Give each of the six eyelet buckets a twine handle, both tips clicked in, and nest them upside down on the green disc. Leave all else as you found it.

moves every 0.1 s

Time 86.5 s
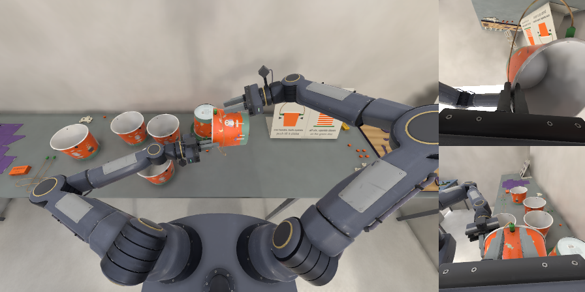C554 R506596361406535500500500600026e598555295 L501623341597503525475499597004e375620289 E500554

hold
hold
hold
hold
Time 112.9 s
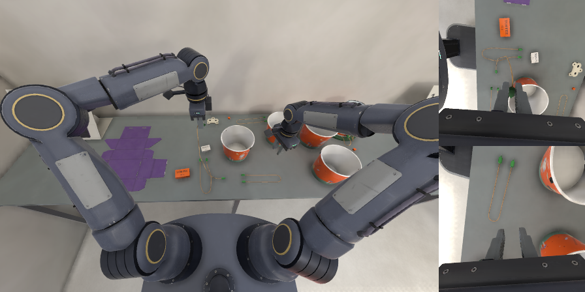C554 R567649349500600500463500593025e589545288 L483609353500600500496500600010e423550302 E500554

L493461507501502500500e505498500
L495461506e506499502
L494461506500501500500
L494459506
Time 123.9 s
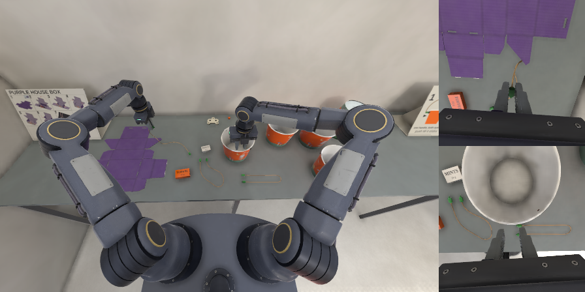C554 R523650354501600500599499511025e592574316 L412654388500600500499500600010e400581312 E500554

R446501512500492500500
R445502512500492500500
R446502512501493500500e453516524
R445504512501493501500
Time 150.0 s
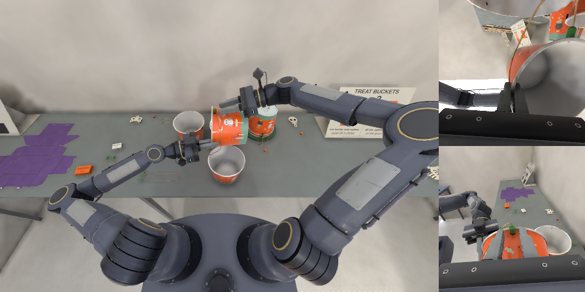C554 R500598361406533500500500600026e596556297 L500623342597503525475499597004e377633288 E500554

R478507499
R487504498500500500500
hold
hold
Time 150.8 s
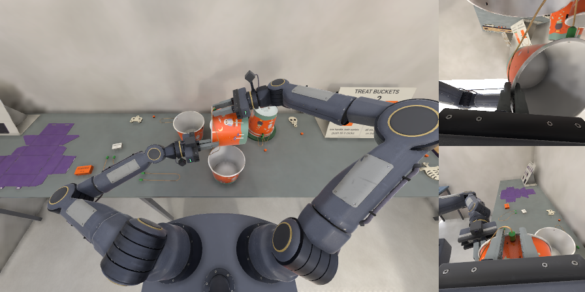C554 R495599361406533499500500600026e594557300 L500623342597503525475499597004e377633288 E500554

hold
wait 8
R501500498
hold
hold
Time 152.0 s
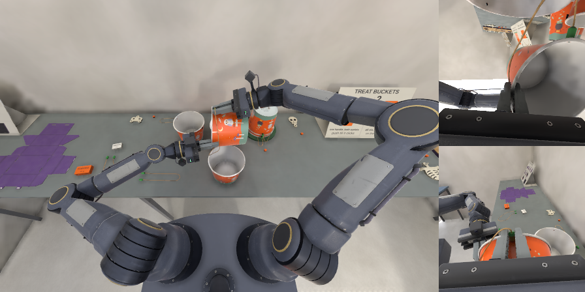C554 R495599361406533500500500600011e594557300 L500623342597503525475499597004e377633288 E500554

hold
L500499500500500500532
hold
hold
L500499499
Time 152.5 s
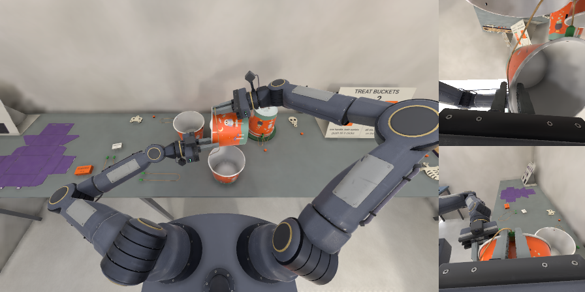C554 R496600361406533499500500600011e594557300 L500623342597503525475499597023e377633288 E500554

hold
hold
hold
hold
L489499496
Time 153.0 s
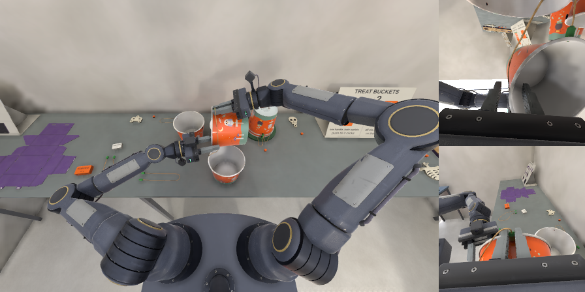C554 R496599361406533499500500600011e594557300 L500623342597503525475499597036e377633288 E500554

L469499492
R507501498501497497500 L459501491500500503500
R520506496501492491500 L464505494499501509500
R530510495501488487500 L476509500498502515500
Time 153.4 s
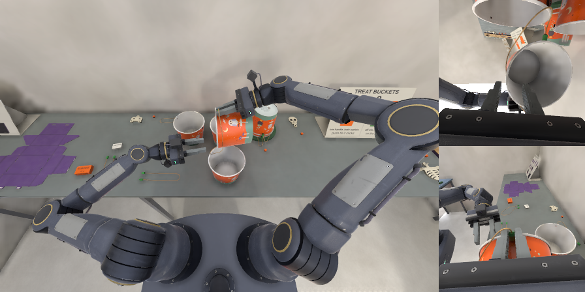C554 R501601361409541493492500600011e594556300 L486624340596512524476498597036e373635275 E500554

R534512495502487485500 L481511503497502518500
R534512495502487486500 L484512503497503519500
R534511495503486485500 L484512503497503520500
R534511495504486485500 L484513504498503521500
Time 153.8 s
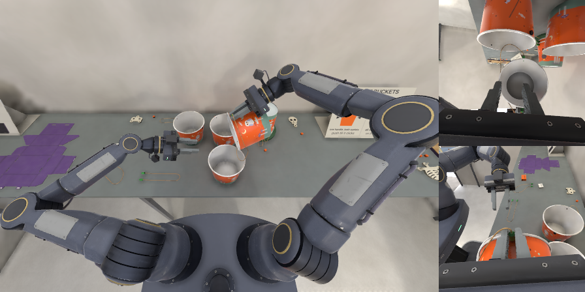C554 R513605359420556481476500597011e592555301 L479629341592535520480496598036e370617275 E500554

R534511495504486486500 L484513504498502520500
R535511495505486486500 L483513504498502520500
R534511496505486487500e498503505 L483512504497502520500e507465510
R534511497506486487500e499502503 L482512505497503520500e509466512
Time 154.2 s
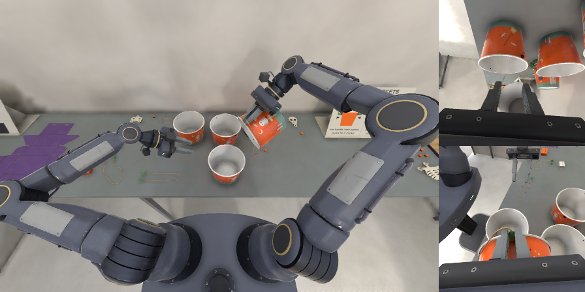C554 R528611358439574470455500589011e590555302 L471635343576563515485495599036e371601278 E500554

R535511497507486487500e499501502 L482512505497503520500e511466512
R534510497508486487500 L483511504498502520500e513467512
R534510497509486487500 L482511504498502521500
R534510498509486488500 L481511504498502521500
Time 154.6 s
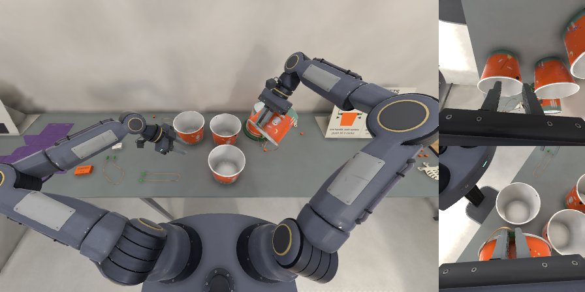C554 R542615357459586469439499579011e590554301 L464640346556582510490495599036e376587282 E500554

R535510498509486488500 L481511504497502520500
R535509498510486489500 L481510504497503520500
R534509499511486490500 L481509504497503520500
R533509499511487490500 L480509504498502520500
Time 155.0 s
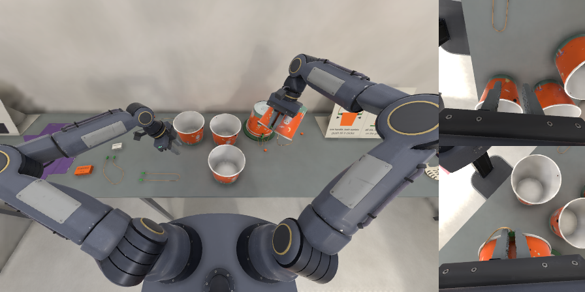C554 R556619357478595476424499565011e590552297 L456644348531595504495497600036e383577288 E500554

R534509499511487490500 L480509504498502520500
R533508500512487491500 L480509504498502520500e517490518
R533508501512487492500 L481508504497503520500e517494520
R533508501513486493500 L485506503498502516500
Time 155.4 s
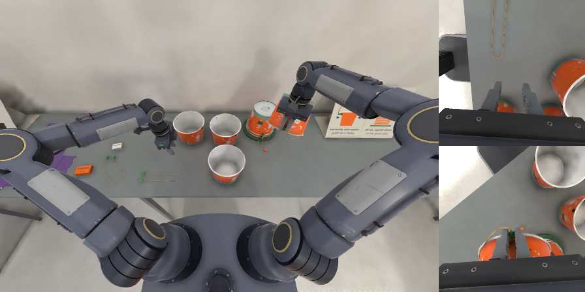C554 R570623357494599490413500549011e592548290 L448648350504600500499500600036e390572295 E500554

R532508500513486493500 L493502502499501508500
R531507500513487494500
R531507501513487494500 L500500499
R531507501514487495500e506495477
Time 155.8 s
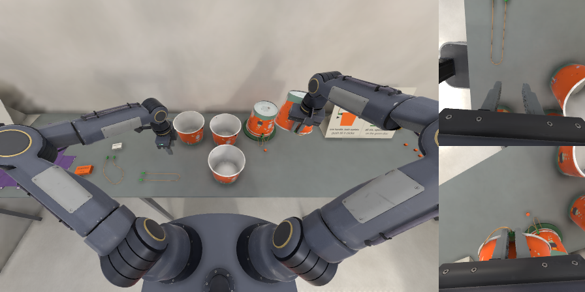C554 R583627358502600507405500531011e593545281 L446649350500600500500500600036e392571297 E500554

R530507501514487496500
R531507501515487497500
R531506501515486497500
R530506501515486498500
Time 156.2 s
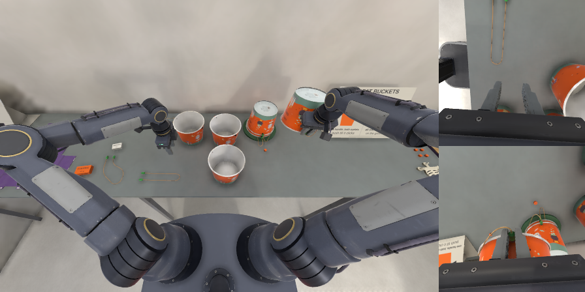C554 R595630359503596528401500512011e595542271 L446648350500600500500500600036e392571297 E500554

R530506501515486498500
R523505501511490499500
R512502500506495499500
hold
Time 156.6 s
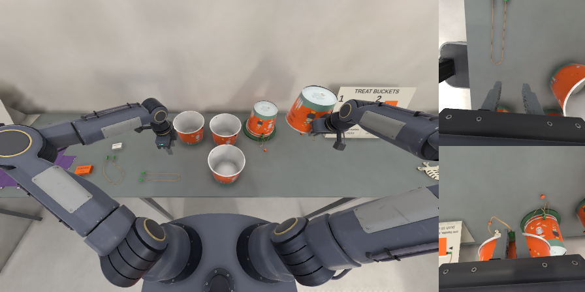C554 R603632360500591541400500500011e596542266 L446648350500600500500500600036e392571297 E500554

hold
hold
hold
hold
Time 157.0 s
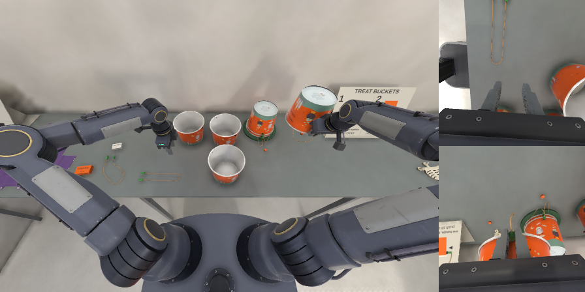C554 R603632360500591541400500500011e596542266 L446649350500600500500500600036e392571297 E500554

L500499498
hold
hold
hold
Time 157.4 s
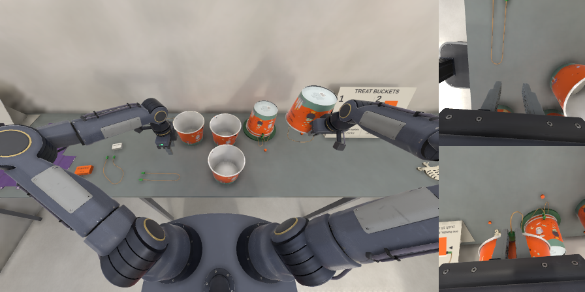C554 R603632360500591541400500500011e596542266 L447648350500600500500500600036e392571297 E500554

hold
hold
hold
hold
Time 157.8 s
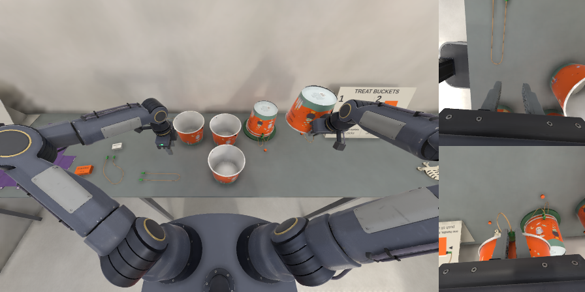C554 R603632360500591541400500500011e596542266 L447648350500600500500500600036e392571297 E500554

hold
hold
hold
hold
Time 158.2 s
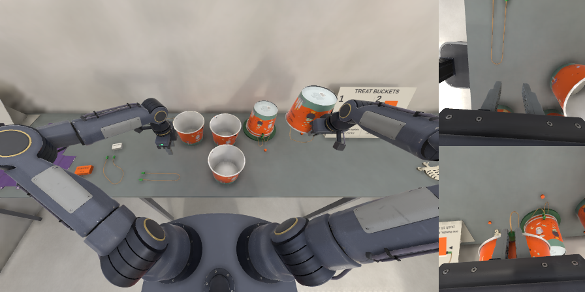C554 R603632360500591541400500500011e596542266 L447648350500600500500500600036e392571297 E500554

hold
R492506519
R483513539501500500500
R478518551
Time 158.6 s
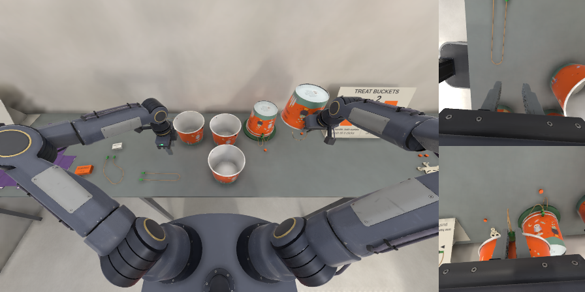C554 R599635370500591541400500500011e599546273 L446648350500600500500500600036e392571297 E500554

R480516551502500500500
R482515552
R485514551e502529547
R484512548
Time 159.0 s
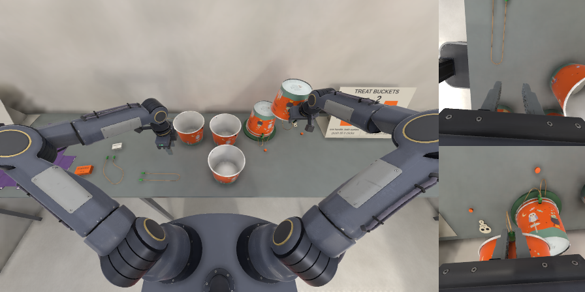C554 R592642391500591541400500500011e601557293 L447649350500600500500500600036e392571297 E500554

R482510541
R472506527
R463503513
R457502503
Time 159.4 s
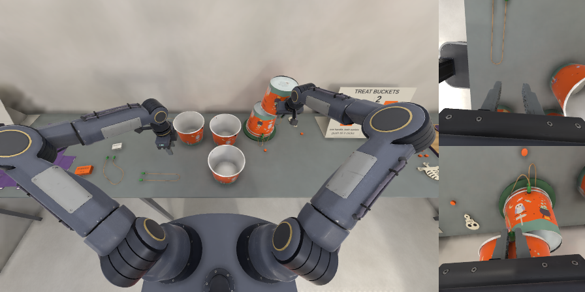C554 R579645401500591542400500500011e596562304 L447649350500600500500500600036e392571297 E500554

R458506500
R471518499
R486531498
R495540498e500518514
